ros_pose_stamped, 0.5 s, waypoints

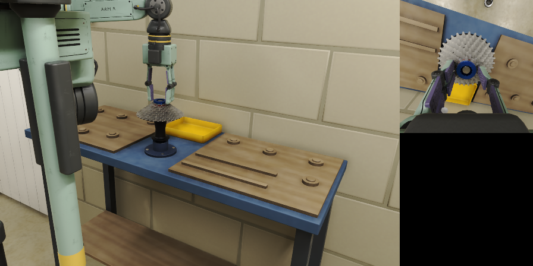R 566 11 179, 0 0 -100, -27 96 0, 47. Base. Camera -208 -580 424, 81 47 -35, 51 -86 3
pose: {position: {x: 0.5660, y: 0.0112, z: 0.1787}, orientation: {x: -0.136, y: 0.991, z: 0.000, w: 0.002}}
gripper: {position: 0.0469}
base: {forward: 0.0000, left: 0.0000, turn_left: 0.000}

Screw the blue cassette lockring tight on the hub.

pose: {position: {x: 0.5661, y: 0.0111, z: 0.1787}, orientation: {x: -0.638, y: 0.770, z: 0.001, w: 0.001}}
